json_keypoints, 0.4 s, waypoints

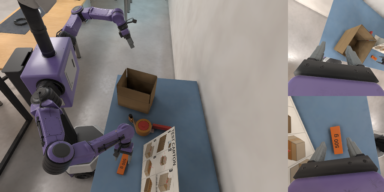R 394 -410 78, -10 -31 -94, -95 32 0, 66. L 493 311 357, 43 -20 -88, 0 -97 22, 66. Base. Camera 416 -776 1054, 12 64 -76, 99 -11 6
{"right": {"points": [406.6, -373.2, 191.0, 434.8, -424.1, 77.6, 353.2, -396.8, 77.7]}, "left": {"points": [441.5, 335.5, 462.4, 492.6, 269.2, 366.2, 492.5, 353.4, 346.9]}, "base": [0.0, 0.0, 0.000]}

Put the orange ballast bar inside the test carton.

{"right": {"points": [407.6, -373.6, 132.7, 431.7, -424.3, 19.3, 356.4, -396.9, 19.4]}, "left": {"points": [441.7, 335.4, 462.3, 492.6, 269.1, 366.0, 492.5, 353.2, 346.7]}, "base": [-0.1, 0.0, 0.000]}
